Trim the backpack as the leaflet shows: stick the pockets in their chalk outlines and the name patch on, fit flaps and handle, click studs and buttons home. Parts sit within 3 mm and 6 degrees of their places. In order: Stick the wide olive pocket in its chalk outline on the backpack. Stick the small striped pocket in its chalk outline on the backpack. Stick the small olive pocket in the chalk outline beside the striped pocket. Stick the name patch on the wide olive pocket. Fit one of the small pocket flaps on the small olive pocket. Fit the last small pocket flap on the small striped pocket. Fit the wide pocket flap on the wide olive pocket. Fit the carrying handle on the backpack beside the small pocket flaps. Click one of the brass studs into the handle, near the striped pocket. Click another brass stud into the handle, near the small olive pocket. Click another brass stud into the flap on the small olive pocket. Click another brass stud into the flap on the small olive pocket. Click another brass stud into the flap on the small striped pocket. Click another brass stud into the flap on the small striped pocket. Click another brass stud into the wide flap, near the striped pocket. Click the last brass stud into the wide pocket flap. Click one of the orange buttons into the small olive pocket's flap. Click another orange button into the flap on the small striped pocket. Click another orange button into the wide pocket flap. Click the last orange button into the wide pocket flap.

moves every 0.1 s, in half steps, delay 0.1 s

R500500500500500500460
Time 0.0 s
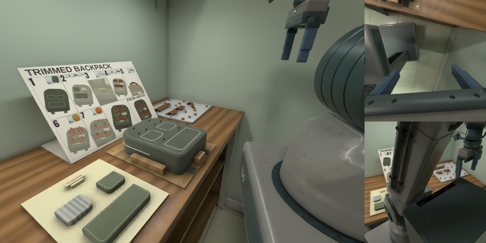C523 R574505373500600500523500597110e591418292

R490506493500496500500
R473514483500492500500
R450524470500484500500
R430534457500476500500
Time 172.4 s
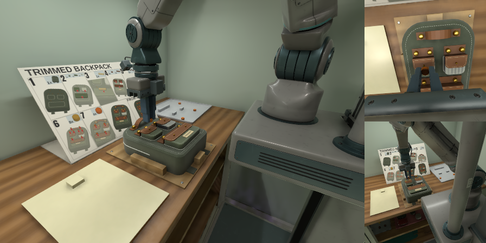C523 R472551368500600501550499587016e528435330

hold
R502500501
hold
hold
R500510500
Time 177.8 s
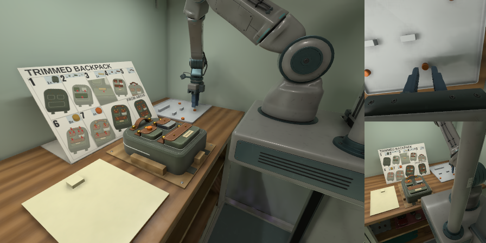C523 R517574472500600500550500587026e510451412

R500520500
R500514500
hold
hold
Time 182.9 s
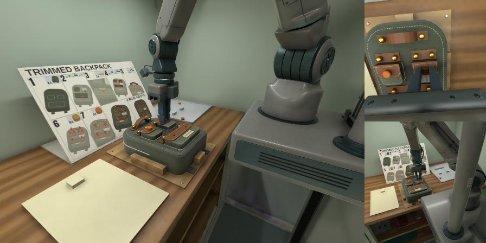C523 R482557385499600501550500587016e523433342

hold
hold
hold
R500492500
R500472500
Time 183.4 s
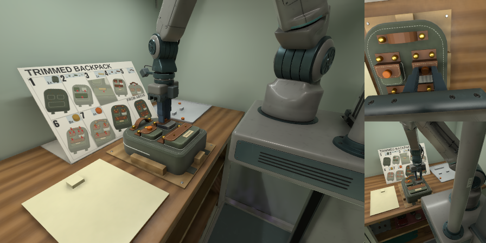C523 R482557385500600501550500587026e523432342

R502462513
R506474548
R508492584
R510500604e464508556
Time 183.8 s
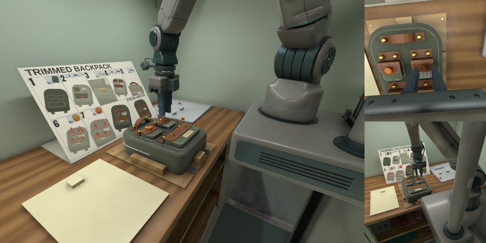C523 R483551391499600501550500587026e524430347

R512502610e461514559
R512504612
R511508614
R512512612
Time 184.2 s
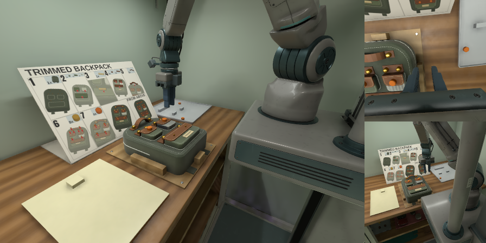C523 R486552414500600500550500587026e516433361

R512516612500500500500e461530574
R510518612
R510520610
R512520610
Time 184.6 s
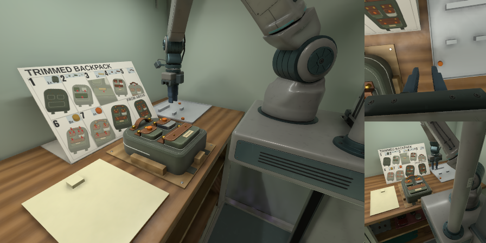C523 R488555438500600500550500587026e509439377

R512520610e475542580
R510520610
R510522610
R512522610
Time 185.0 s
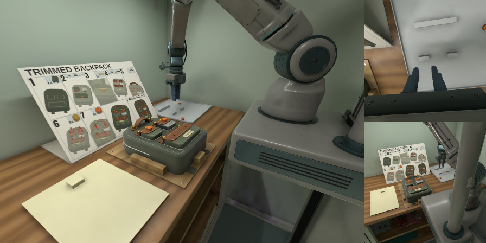C523 R490560461500600500550500587026e505449395

R512520610e494554582
R510520610
R510522610
R512524606
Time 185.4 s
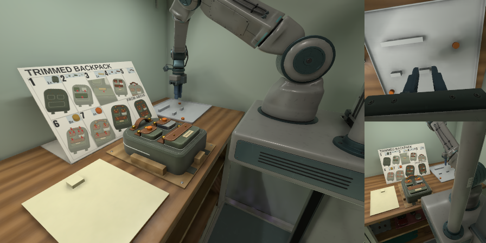C523 R493564484500600500550500587026e505460413

R510526589
R505528558
R501524532
R500514513
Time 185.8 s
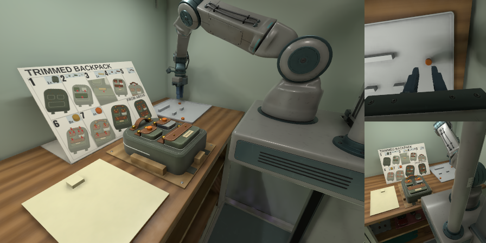C523 R495570501500600500550500587026e507470424

hold
hold
hold
R500518500
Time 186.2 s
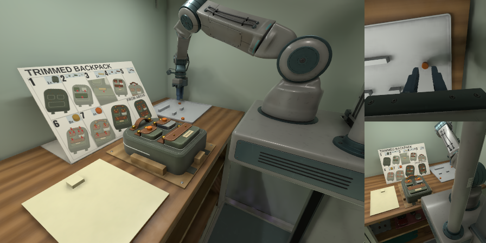C523 R495571501500600500550500587026e507470425

R502534501e491526503
R502536501e492526506
R500526500
R500514500
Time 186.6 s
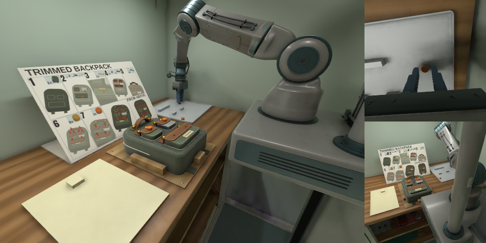C523 R495577502500600500550500587026e506474426

hold
hold
R501498498500500500482
hold
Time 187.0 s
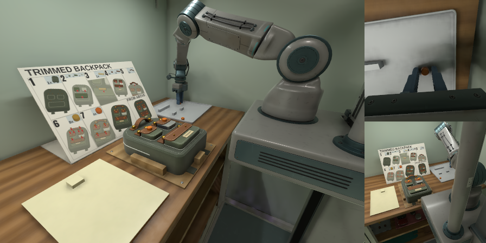C523 R495578502500600500550500587024e506475426

hold
hold
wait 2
R500482500
R501464498
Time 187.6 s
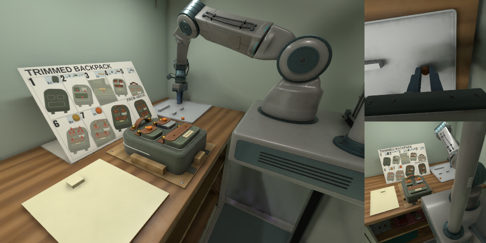C523 R495577501500600500550500587016e506474426

R501452477
R500450452
R498458424
R498468403e488440423
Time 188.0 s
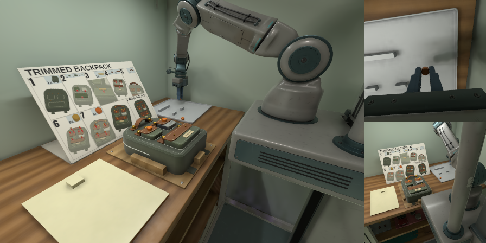C523 R495567492499600501550500587016e506463417

R497476394e490444417
R497478393e495446419
R499480393
R499480393
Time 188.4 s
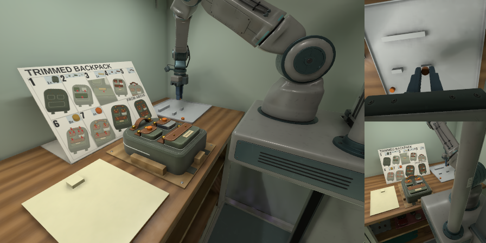C523 R494562470499600501550500587016e505450400

R497480393
R499480393e516456421
R499480393e518460420
R499478393
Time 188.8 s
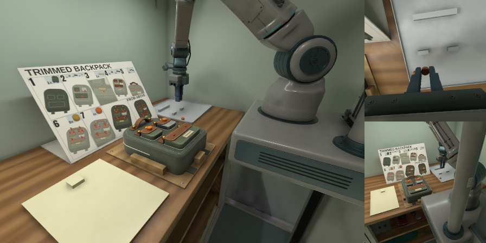C523 R494558447499600501550500587016e509440383

R497478393
R499480395
R499480395e536468423
R499480393
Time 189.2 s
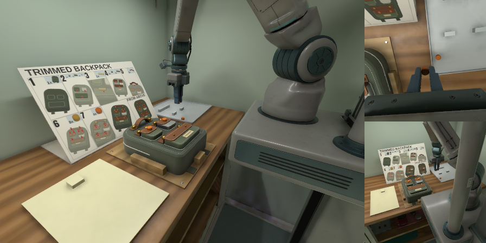C523 R493554425499600501550500587016e516432367

R497482393
R499484393
R499486393
R498488391e545486434
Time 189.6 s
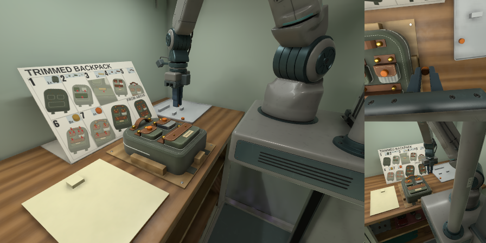C523 R493550402499600500550500587016e527426353

R497492393e545490434
R497494393e545492441
R499494393e548494446
R499492393
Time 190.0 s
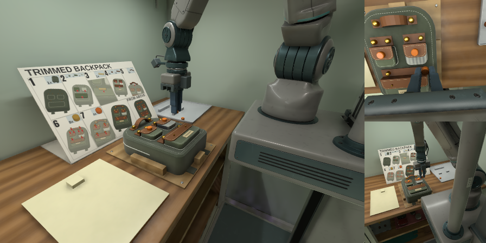C523 R492549379500600501550500587016e537424340

R499494395
R498498405
R498506430
R501512456
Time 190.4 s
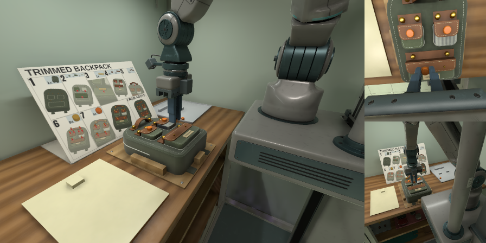C523 R492549360500600501550500587016e544425331

R500510479
hold
hold
hold
hold
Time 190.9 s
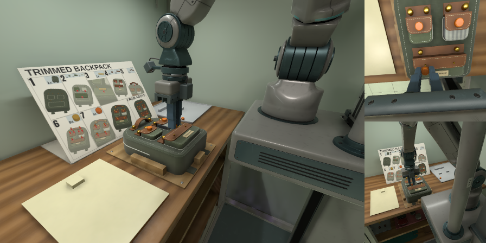C523 R492550357500600500550500587016e544425330

R501512502
R501522502e482514490
R499526502
R501522498
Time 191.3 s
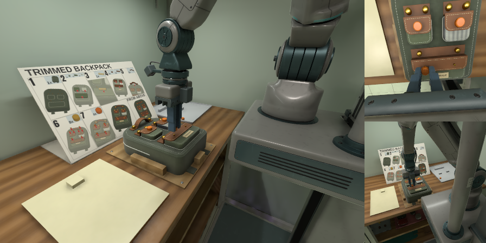C523 R492554357500600500550500587016e541427329

R500516500
R500512500
R500512500
R500512500
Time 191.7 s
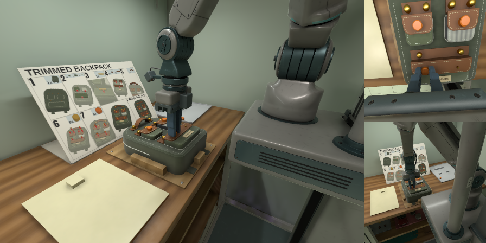C523 R492557357500600500550500587016e539429329

hold
hold
R500500500
hold
hold
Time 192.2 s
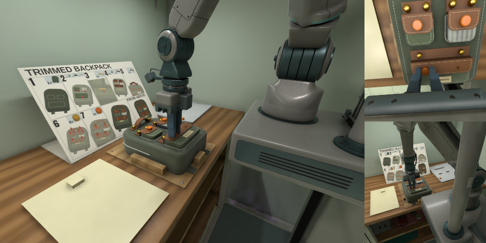C523 R492557357500600500550500587016e539429329

hold
R500500500500500500510
hold
hold
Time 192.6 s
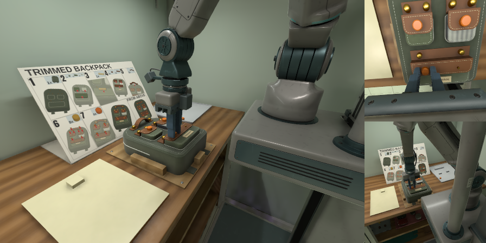C523 R492557357499600500550500587026e539429329

R500482500
R499462502
R504466528500510500500
R507486561500522500500
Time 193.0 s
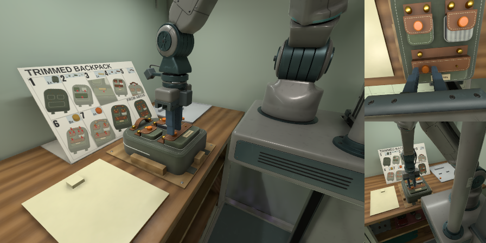C523 R492552358499600500550500586026e542426331

R507498588501534498500e470502524
R508500599500544500500e461508524
R510500604500550500500
R510500605500552500500
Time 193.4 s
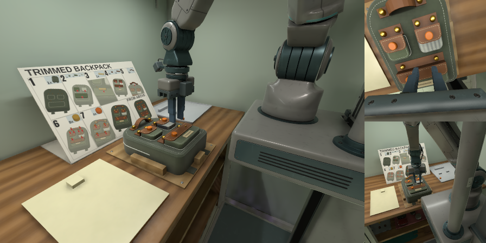C523 R494551376500600500572500570026e535427336

R508500605500550500500
R508500603500550500500
R510506603500550500500e443528537
R510514603500552500500e436536539
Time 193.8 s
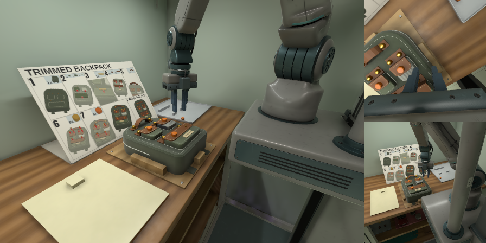C523 R496551398500600500592500538026e524430345

R507524600502552499500
R509530599502550499500
R509540595500550500500
R507546592499550502500
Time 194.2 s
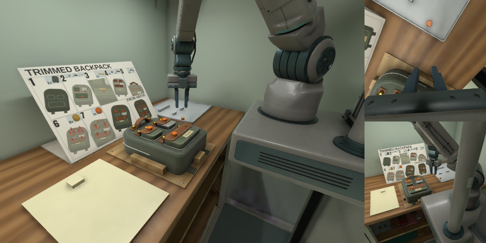C523 R498557419500600500600500502026e510440357

R507550586500548500500e440560567
R508550578502544501500e448562561
R506546556502530501500
R503536532500514500500
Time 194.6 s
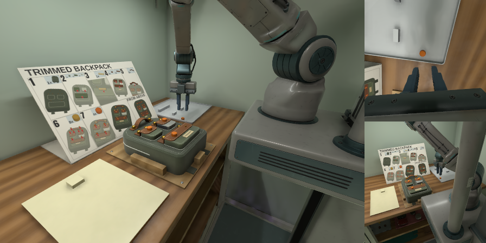C523 R499567436500600500595500469026e499452370

R502520513
R501508502
hold
hold
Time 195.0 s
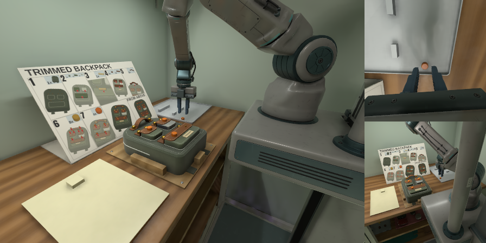C523 R500571439501600500594499466026e497454373

R498512499
R498524499
R498528499
R500526500
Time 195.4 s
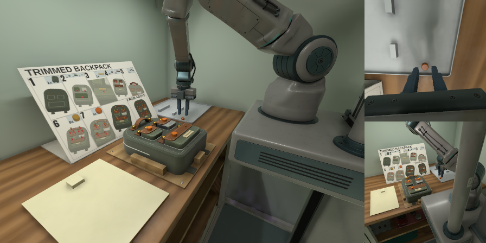C523 R499574439501600500594499466026e496456374

R500520500
R500514500
R500506500
hold
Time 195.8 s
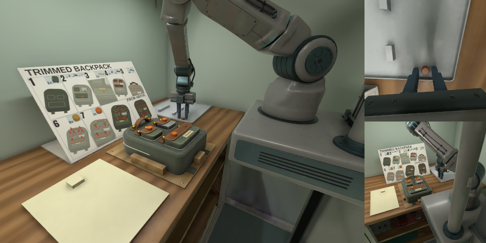C523 R499578439500600500594500466026e495458375

hold
R500500500500500500481
hold
hold
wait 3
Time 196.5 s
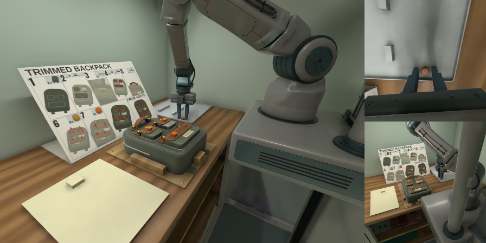C523 R499578439500600500594500466016e495458375

hold
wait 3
R500482500
R501464498e512478483
R501448484499490502500e521464467
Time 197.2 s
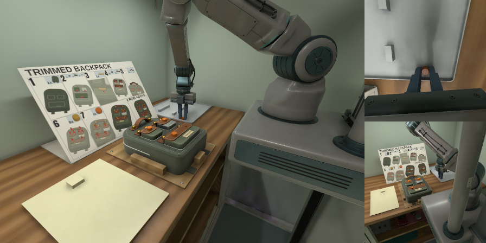C523 R499576439500600500594500466016e496456374

R501442463500476500500e531452455
R502442440500460500500e545438443
R503446423500448500500e555434437
R504450413500442500500
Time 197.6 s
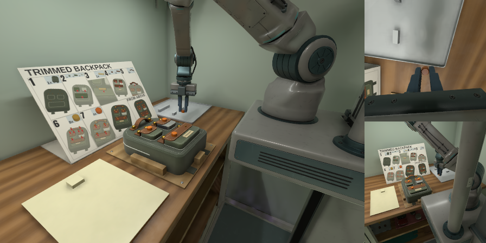C523 R499564430500600500599500486016e505444363

R502452411501440498500
R503456407501440498500
R501460406500440500500
R502466404498440499500e576454450
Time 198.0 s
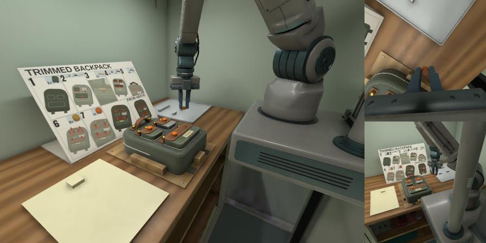C523 R500554410500600501595500530016e522430351

R503472403498440499500
R503480401501440498500
R503488401500442500500
R504492405500444500500
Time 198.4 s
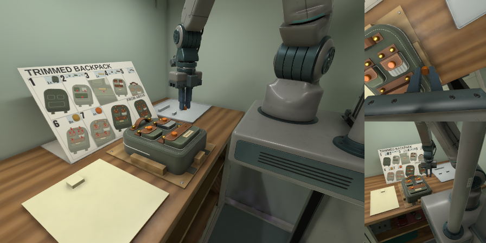C523 R500549390500600501573499568016e537423343

R504498413498450499500
R501504435498468499500e523496480
R502510461e506504481
R501510482500498500500e499504489
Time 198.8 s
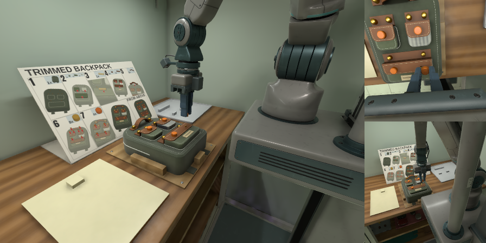C523 R501549374500600500550500586016e543421339

hold
R499500502
hold
hold
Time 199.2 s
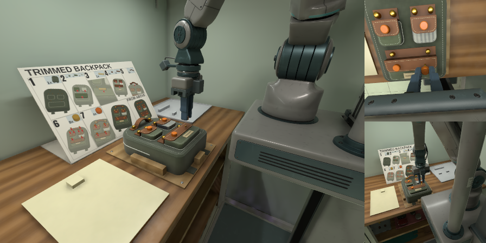C523 R501550373500600500550500587016e543422339

hold
R500512500
R502522501
R502526501
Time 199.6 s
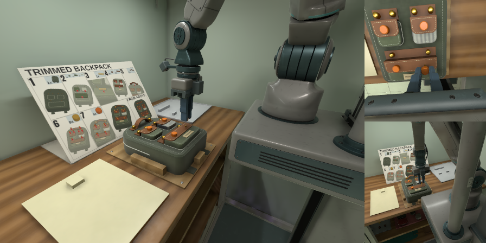C523 R501552373500600500550500587016e541423339

R500522500
R500516500
R500514500
R500512500
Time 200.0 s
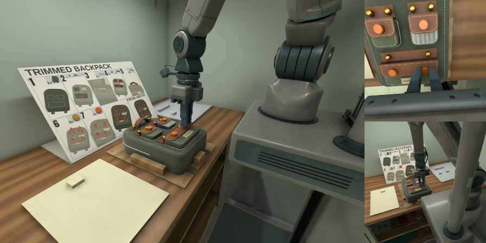C523 R501556373500600500550500587016e537424339

R500510500
R500508500
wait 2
R500500500
hold
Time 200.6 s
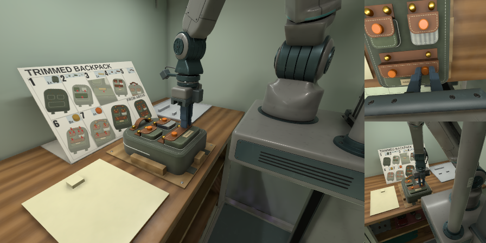C523 R501557373499600500550500587016e537424339

hold
hold
R500500500500500500510
hold
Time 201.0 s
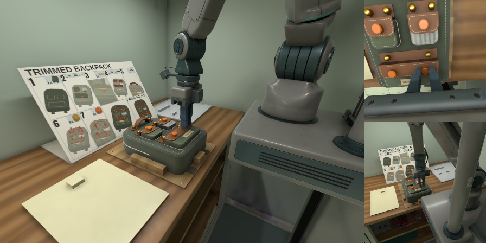C523 R501557373500600500550500587021e537424339

hold
hold
R500492500
R500472500
R498452499
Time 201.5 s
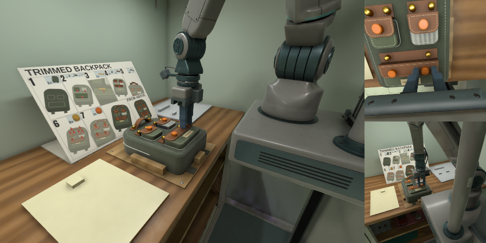C523 R501555372500600500550500587026e539423339

R497438497
R492430493e559476497
R483424487e562480496
R477420480501500498540e557482499
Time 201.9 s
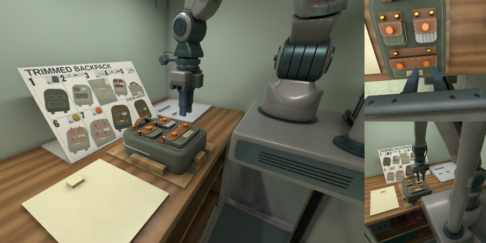C523 R499542371499600500550500587026e552418339

R475426480501500498540e547486502
R476436482500500500540e535490500
R481454486500500500540
R488470490500500500530
